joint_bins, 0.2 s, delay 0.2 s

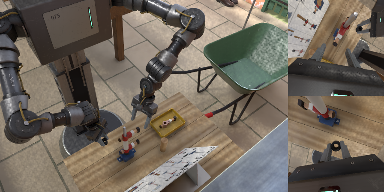R joints 65 17 -112 105 -53 -44 -44, 411 -74 98, 25 16 -95, 52 -85 0, 28. L joints 89 24 -117 107 -42 -11 -86, 490 84 230, 11 -35 -93, -95 -30 0, 64. Torso joints 858. Base. Camera 996 -277 1169, -51 38 -77, 58 81 2

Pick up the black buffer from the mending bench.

143 128 135 144 111 139 143 0 123 132 128 129 125 114 151 148 128 128 128 128
